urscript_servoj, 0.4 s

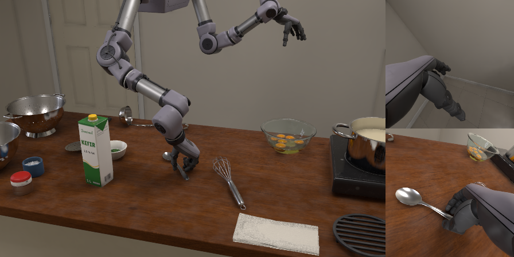R joints -7 43 76 74 -70 -64, 308 -496 21, -27 -2 -96, 64 74 -19, 24, tips 15 27 124, 22 66 125, 5 67 125, -11 40 66, -27 37 60. L joints 16 -10 112 -39 -90 46, 515 310 315, 22 0 -98, -54 -83 -12, 96, tips 15 12 123, 26 -105 124, 5 -106 125, -16 -106 122, -40 -102 103. Torso joints 705. Base. Camera 844 -1605 715, -37 84 -41, 92 40 -1
servoj([-0.1181, 0.7470, 1.3284, 1.2876, -1.2146, -1.1086]) # right
rq_move(191) # right
set_thumb([0.015, 0.027, 0.124]) # right
set_index([0.022, 0.066, 0.125]) # right
set_middle([0.005, 0.067, 0.125]) # right
set_ring([-0.011, 0.040, 0.066]) # right
set_little([-0.027, 0.037, 0.060]) # right
servoj([0.2789, -0.1758, 1.9567, -0.6837, -1.5724, 0.7977]) # left
rq_move(0) # left
set_thumb([0.015, 0.012, 0.123]) # left
set_index([0.026, -0.105, 0.124]) # left
set_middle([0.005, -0.106, 0.125]) # left
set_ring([-0.016, -0.106, 0.122]) # left
set_little([-0.040, -0.102, 0.103]) # left
set_torso([0.705])
set_base([0.000, 0.000, 0.0000])

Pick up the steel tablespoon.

servoj([-0.1164, 0.7424, 1.3066, 1.3061, -1.2014, -1.1389]) # right
set_index([0.022, 0.067, 0.125]) # right
set_middle([0.005, 0.067, 0.126]) # right
set_ring([-0.011, 0.040, 0.065]) # right
set_base([0.000, 0.000, -0.0003])
